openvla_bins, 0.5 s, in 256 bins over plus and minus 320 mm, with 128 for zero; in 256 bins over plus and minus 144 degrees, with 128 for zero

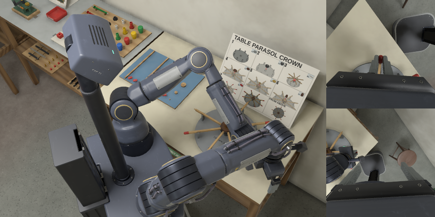R 325 208 1107, 8 60 80, 20 78 -60, 110. L 305 229 1413, 7 59 80, -99 13 -1, 12. Base. Camera 1364, -8 -60 -80

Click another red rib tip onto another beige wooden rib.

128 128 128 128 128 128 255 129 131 131 128 128 128 0 128 128 128
